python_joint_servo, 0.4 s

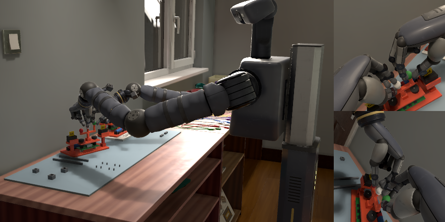R joints 62 8 -47 56 71 -41 -23, 738 48 140, 25 41 -88, 62 63 47, 8, tips 15 33 124, 24 54 125, 6 58 125, -10 43 56, -22 42 51. L joints 65 19 -45 58 61 -57 4, 748 96 137, 7 -29 -95, -91 37 -18, 4, tips 15 -38 125, 24 -56 125, 6 -56 125, -10 -40 66, -21 -39 60. Torso joints 611. Base. Camera -279 1439 551, 43 -88 -21, -90 -44 2
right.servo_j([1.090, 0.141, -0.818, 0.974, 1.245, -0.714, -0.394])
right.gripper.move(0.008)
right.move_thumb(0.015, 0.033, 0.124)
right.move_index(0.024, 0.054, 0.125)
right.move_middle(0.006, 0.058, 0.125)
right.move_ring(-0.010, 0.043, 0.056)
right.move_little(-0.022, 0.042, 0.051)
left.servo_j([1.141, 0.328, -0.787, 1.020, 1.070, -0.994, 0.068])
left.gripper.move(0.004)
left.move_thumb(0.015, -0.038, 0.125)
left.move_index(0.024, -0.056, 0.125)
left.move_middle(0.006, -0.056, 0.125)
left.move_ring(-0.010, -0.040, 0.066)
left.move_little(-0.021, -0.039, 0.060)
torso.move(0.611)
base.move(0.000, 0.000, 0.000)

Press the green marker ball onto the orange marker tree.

right.servo_j([1.089, 0.139, -0.817, 0.970, 1.246, -0.712, -0.399])
right.gripper.move(0.015)
right.move_thumb(0.014, 0.029, 0.125)
right.move_index(0.024, 0.059, 0.125)
right.move_middle(0.006, 0.062, 0.125)
right.move_ring(-0.010, 0.043, 0.055)
right.move_little(-0.021, 0.042, 0.051)
left.servo_j([1.144, 0.324, -0.789, 1.013, 1.071, -1.004, 0.065])
left.gripper.move(0.003)
